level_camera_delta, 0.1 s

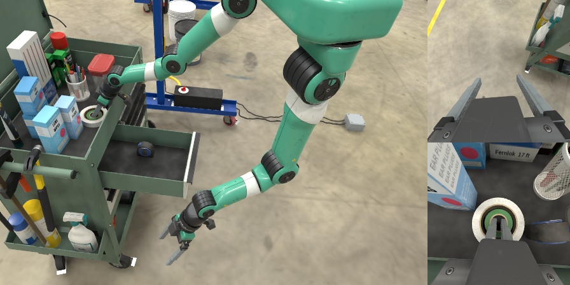R -415 916 990, -50 86 5, 10 0 100, 9. L -66 983 451, -45 88 -16, -34 0 94, 80. Base. Camera 1853, 6 72 69, 100 -9 0

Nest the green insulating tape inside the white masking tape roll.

R501501500500500499495 L500500500 B500500500
